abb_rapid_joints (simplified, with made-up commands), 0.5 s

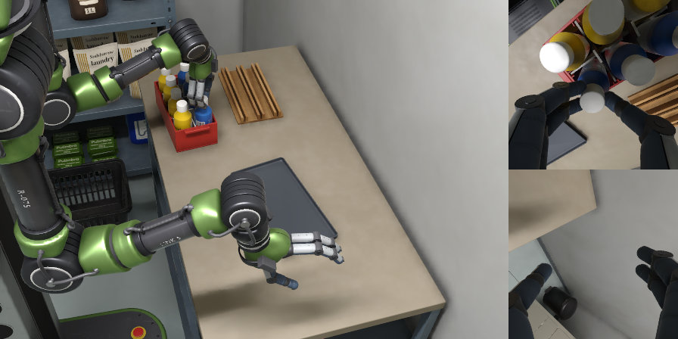R joints 9 -6 124 0 -106 -1, 524 -288 238, 78 -11 -62, 61 -9 78, 100, tips 0 -59 146, 12 58 147, -12 58 147. L joints 15 -10 116 -25 -77 -139, 419 359 141, -2 -3 -100, 54 84 -3, 18, tips 0 19 145, 12 -16 146, -12 -16 146. Torso joints 800. Base. Camera 249 -890 1153, 17 68 -71, 98 -22 3
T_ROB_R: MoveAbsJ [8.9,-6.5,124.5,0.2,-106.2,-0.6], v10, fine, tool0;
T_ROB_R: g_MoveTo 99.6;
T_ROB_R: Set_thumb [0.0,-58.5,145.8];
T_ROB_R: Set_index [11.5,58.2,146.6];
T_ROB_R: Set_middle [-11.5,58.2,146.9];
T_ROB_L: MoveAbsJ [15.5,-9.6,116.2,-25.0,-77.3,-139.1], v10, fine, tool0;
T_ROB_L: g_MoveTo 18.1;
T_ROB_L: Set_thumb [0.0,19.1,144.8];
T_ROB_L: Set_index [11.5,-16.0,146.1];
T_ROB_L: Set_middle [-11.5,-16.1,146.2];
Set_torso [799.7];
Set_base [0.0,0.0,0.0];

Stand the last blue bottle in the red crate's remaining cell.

T_ROB_R: MoveAbsJ [8.8,-6.4,124.4,0.1,-106.2,-0.6], v10, fine, tool0;
T_ROB_R: g_MoveTo 100.0;
T_ROB_R: Set_thumb [0.0,-58.8,145.8];
T_ROB_R: Set_index [11.5,57.8,147.5];
T_ROB_R: Set_middle [-11.5,58.3,146.9];
T_ROB_L: MoveAbsJ [15.4,-9.5,115.8,-25.5,-77.5,-138.1], v10, fine, tool0;
T_ROB_L: g_MoveTo 23.0;
T_ROB_L: Set_thumb [0.0,22.0,145.1];
T_ROB_L: Set_index [11.5,-19.4,146.2];
T_ROB_L: Set_middle [-11.5,-19.6,146.5];
Set_base [0.2,-0.1,0.0];
